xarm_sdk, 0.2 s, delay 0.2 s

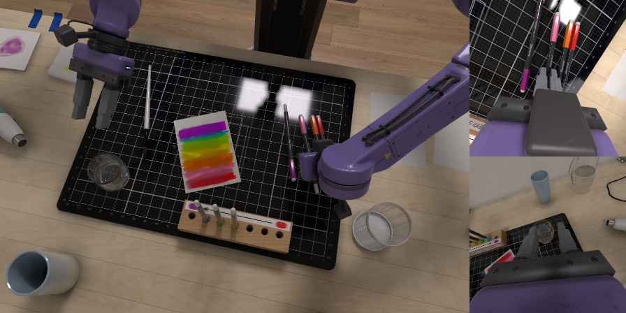R 579 -291 933, 84 -12 -53, -14 -99 0, 39. L 509 136 785, -39 -15 -91, -36 93 0, 8. Base. Camera 791 46 1499, -33 -10 -94, -24 97 -2
right.set_servo_cartesian([579.0, -290.8, 933.0, -179.8, -58.0, -8.5])
right.set_gripper_position(357)
left.set_servo_cartesian([508.6, 135.8, 784.6, -179.9, -24.9, -159.1])
left.set_gripper_position(76)
base.move(0.0, 0.0, 0.0)

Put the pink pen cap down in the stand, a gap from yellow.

right.set_servo_cartesian([578.9, -290.8, 933.0, -179.8, -58.0, -8.5])
left.set_servo_cartesian([508.0, 135.0, 800.5, -179.8, -24.6, -159.1])
left.set_gripper_position(0)
